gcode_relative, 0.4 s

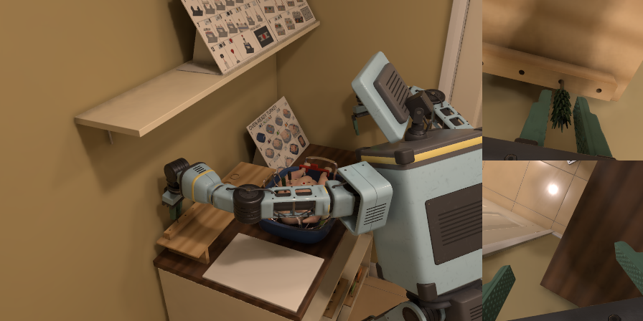R 593 -204 226, -27 -10 -96, 21 96 -16, 110. L 453 757 159, 18 13 -98, -65 76 -1, 25. Base. Camera -855 936 1097, 82 -29 -49, -36 -93 -7

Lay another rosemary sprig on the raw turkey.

T2 G91 G1 X0.0 Y0.0 Z0.0 A0.0 B0.0 C0.0 S19.5
